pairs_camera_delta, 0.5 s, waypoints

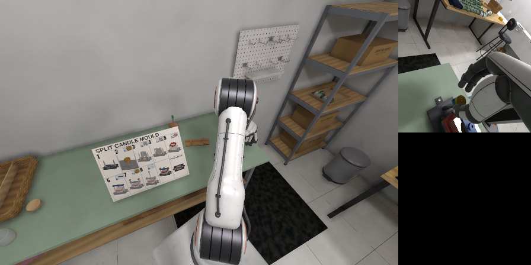R 268 45 960, 0 72 70, 85 37 -38, 43, tips 20 31 178, 34 95 177, 9 95 178, -14 57 94, -30 55 85. Base. Head -36 45. Camera 842, 0 -71 -70

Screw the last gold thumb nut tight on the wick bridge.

position x=+35 y=+14 z=-14 rotation rx=-0.1 ry=+0.1 rz=-0.1 grip=-13 thumb thumb_x=+1 thumb_y=+14 thumb_z=-2 index index_x=+0 index_y=-1 index_z=+0 ring ring_x=+0 ring_y=+0 ring_z=-1 little little_x=+0 little_y=+0 little_z=+0 | base forward=+0 left=+0 turn_left=+0.0
